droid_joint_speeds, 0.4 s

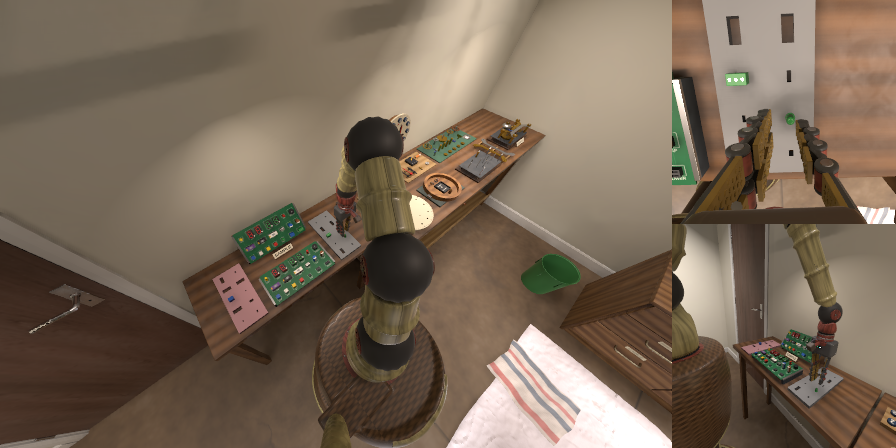R joints 32 18 41 91 1 30 -32, 479 -278 80, 0 1 -100, -1 -100 -1, 25. Torso joints 276. Base. Camera 34 140 959, 45 -38 -81, -64 -77 0

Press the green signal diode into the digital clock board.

[0.02, 0.07, 0.02, -0.05, 0.00, -0.04, -0.02, 0.81, 0.000, 0.000, 0.000, 0.000]
